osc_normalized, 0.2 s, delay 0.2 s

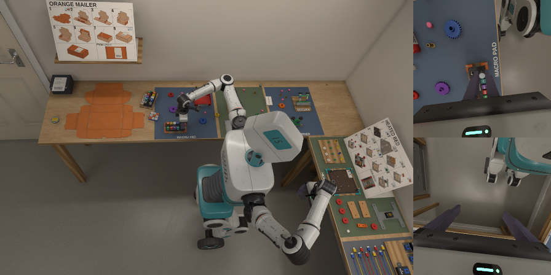R 303 -217 1064, 0 0 -100, 0 100 0, 128. L -253 404 860, 0 1 -100, 0 -100 -1, 18. Base. Camera -340 -582 2394, 13 50 -86, 99 -9 10

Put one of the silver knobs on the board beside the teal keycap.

[0.000, 0.000, 0.000, 0.000, 0.000, 0.000, -1.00, -0.003, 0.001, -0.040, -0.004, 0.001, 0.042, 1.00, 0.000, 0.000, 0.000]
